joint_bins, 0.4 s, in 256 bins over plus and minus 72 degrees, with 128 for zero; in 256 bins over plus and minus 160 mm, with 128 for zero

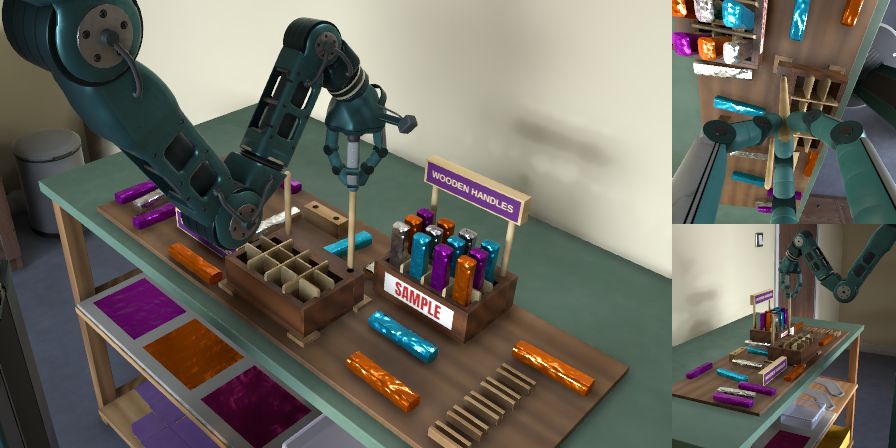R joints -34 24 120 -17 -106 -166, 444 208 262, 1 -1 -100, -98 -17 0, 6, tips 0 -11 152, 10 6 152, -10 6 152. Torso joints 766. Base. Camera 141 -757 834, 23 81 -55, 97 -26 2

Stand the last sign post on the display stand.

128 126 127 128 130 129 0 128 128 128 128 128 128 128 128 128 128 128 128 128
